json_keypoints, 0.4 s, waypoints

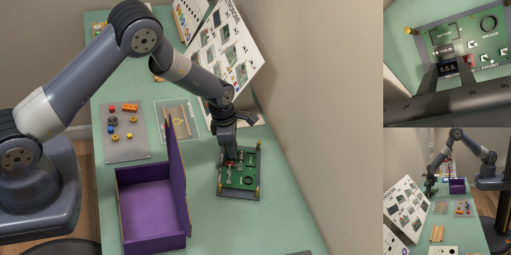R 621 114 52, 25 -9 -96, -32 -95 1, 37. Base. Camera 290 -728 1054, 16 68 -71, 98 -21 3
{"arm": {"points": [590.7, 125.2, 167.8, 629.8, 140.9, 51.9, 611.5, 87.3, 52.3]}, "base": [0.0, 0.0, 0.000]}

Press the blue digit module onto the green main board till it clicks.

{"arm": {"points": [590.9, 124.8, 156.1, 624.0, 123.3, 40.3, 617.4, 104.1, 40.4]}, "base": [0.1, 0.0, 0.000]}
